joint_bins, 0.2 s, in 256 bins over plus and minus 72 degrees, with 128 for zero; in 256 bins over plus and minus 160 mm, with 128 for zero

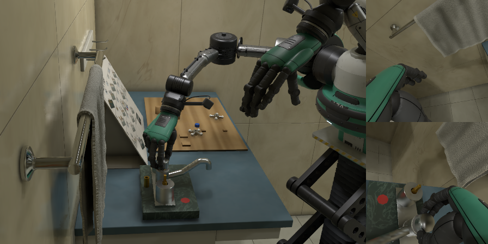R joints 101 46 -99 88 85 -46 10, 619 -143 106, -1 0 -100, 82 57 -1, 26, tips 13 26 124, 24 66 125, 6 67 125, -10 43 56, -22 42 51. L joints 99 40 -45 93 62 -108 37, 560 206 402, 0 0 -100, -100 0 0, 96, tips 15 12 123, 21 -106 124, 4 -106 125, -13 -107 122, -28 -104 102. Torso joints 212. Base. Camera 1053 779 669, -43 -81 -39, -89 45 5

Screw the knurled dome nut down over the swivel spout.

131 125 124 136 101 116 180 29 129 128 128 128 128 128 128 128 128 128 128 128 128 128 128 128 128 128 128 128 128 128 255 128 128 128 128 128 128 128 128 128 128 128 128 128 128 128 128 128 128 128
